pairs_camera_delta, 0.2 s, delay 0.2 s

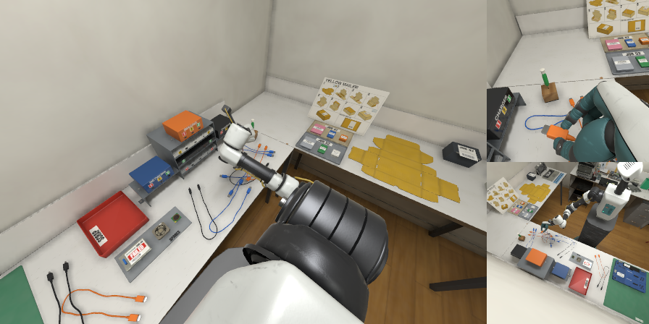R -26 -127 762, -43 10 90, 80 -43 42, 5, tips 16 32 124, 16 59 126, 6 45 63, -10 43 56, -22 42 51. Base. Head -50 48. Camera 748, 0 -67 -75

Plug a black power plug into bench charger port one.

position x=-1 y=+4 z=+3 rotation rx=-0.3 ry=-0.6 rz=-0.4 grip=-5 thumb thumb_x=+1 thumb_y=+12 thumb_z=-4 index index_x=+2 index_y=-13 index_z=-4 middle middle_x=+0 middle_y=+0 middle_z=+0 ring ring_x=+0 ring_y=+0 ring_z=+0 little little_x=+1 little_y=-1 little_z=+1 | base forward=+0 left=+0 turn_left=+0.0 | head pan=+0.2 tilt=+0.0
